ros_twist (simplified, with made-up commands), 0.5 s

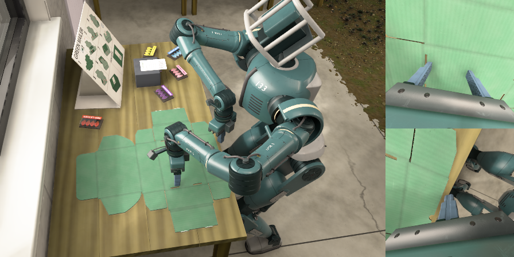R 231 36 12, -2 0 -100, -80 -60 1, 0. L 430 168 15, 1 0 -100, -4 -100 0, 83. Base. Camera 556 978 1111, -15 -67 -73, -98 19 3

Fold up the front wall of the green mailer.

right_twist: {linear: {x: 0.025, y: 0.001, z: 0.016}, angular: {x: 0.00, y: 0.00, z: 0.00}}
right_gripper: {position: 0.000}
left_twist: {linear: {x: 0.000, y: 0.000, z: 0.000}, angular: {x: 0.00, y: 0.00, z: 0.00}}
left_gripper: {position: 0.083}
cmd_vel: {linear: {x: 0.000, y: 0.000}, angular: {z: 0.000}}
